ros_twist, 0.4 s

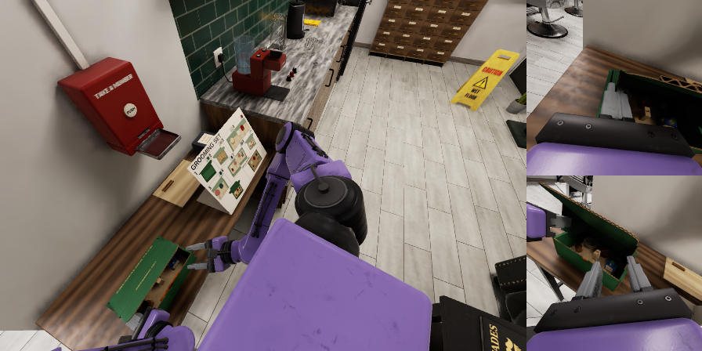R 377 -102 170, 80 48 -36, 60 -67 44, 45. L 435 114 125, 91 17 -38, 22 -97 10, 2. Base. Head -59 53. Camera 88 -64 839, 31 -52 -80, -86 -51 0

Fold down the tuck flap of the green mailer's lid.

right_twist: {linear: {x: -0.028, y: 0.000, z: 0.022}, angular: {x: -0.44, y: -0.14, z: 0.55}}
right_gripper: {position: 0.045}
left_twist: {linear: {x: 0.000, y: 0.000, z: 0.000}, angular: {x: 0.00, y: 0.00, z: 0.00}}
left_gripper: {position: 0.000}
cmd_vel: {linear: {x: 0.000, y: 0.000}, angular: {z: 0.000}}
head: {pan: 0.00, tilt: 0.00}
